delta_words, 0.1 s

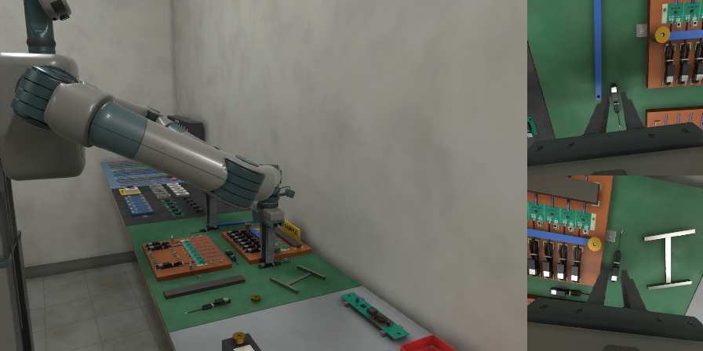R 17 530 1189, 0 100 0, 44 0 -90, 27. L -198 529 1510, 0 100 0, 49 0 -87, 27. Base. Camera 565, 0 22 98, 100 -1 0

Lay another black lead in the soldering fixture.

R down 2 away 1 tipaway 0 L down 2 B500500500
